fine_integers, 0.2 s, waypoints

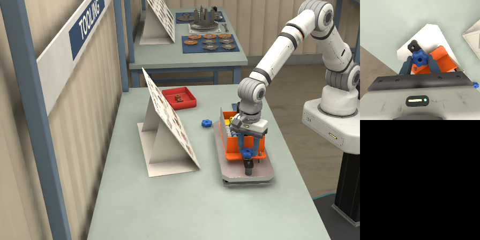R 624 205 124, 0 0 -100, 58 -82 0, 41. Camera 1286 1265 905, -32 -82 -47, -92 38 -3
62379,20501,12401,29904,9472,3,4055

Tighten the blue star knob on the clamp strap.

62298,20553,12487,29246,11349,1,4885
